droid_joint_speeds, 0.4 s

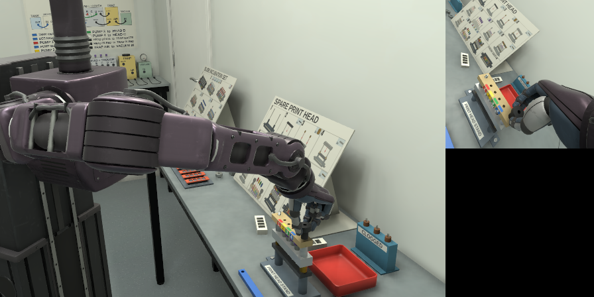R joints 102 22 -114 95 102 -32 2, 496 67 155, -5 4 -100, 40 92 2, 15, tips 12 24 104, 20 51 105, 5 53 105, -8 35 47, -18 35 43. Torso joints 715. Base. Camera 676 -638 559, -42 85 -33, 90 43 -3

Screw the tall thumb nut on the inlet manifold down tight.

[0.11, -0.11, -0.04, 0.43, -1.63, -0.58, 2.77, 1.00, 0.000, 0.000, 0.000, 0.000, 0.000, 0.000, 0.000, 0.000, 0.000, 0.000, 0.003, 0.000, 0.000, 0.000, 0.000, -0.002, 0.000, 0.000, 0.000]
